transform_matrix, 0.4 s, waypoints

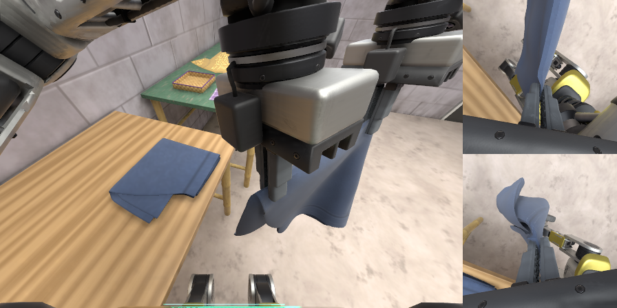R 333 -235 1115, -21 -15 -97, -83 -50 26, 4. L 213 -49 1117, -21 -15 -97, -83 -49 26, 4. Base. Head 0 48. Camera 119 0 1278, 67 0 -74, 0 -100 0
right matrix: 0.518 -0.829 -0.210 0.333 -0.855 -0.498 -0.146 -0.235 0.016 0.255 -0.967 1.115; gripper: 0.004
left matrix: 0.517 -0.830 -0.208 0.213 -0.856 -0.494 -0.154 -0.049 0.025 0.258 -0.966 1.117; gripper: 0.004
base: 0.000 0.000 0.000
head: 0.001 0.839

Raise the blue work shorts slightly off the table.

right matrix: 0.517 -0.830 -0.209 0.333 -0.856 -0.496 -0.147 -0.235 0.018 0.255 -0.967 1.115; gripper: 0.000
left matrix: 0.516 -0.831 -0.209 0.213 -0.856 -0.493 -0.154 -0.049 0.025 0.258 -0.966 1.117; gripper: 0.005
base: 0.000 0.000 0.040
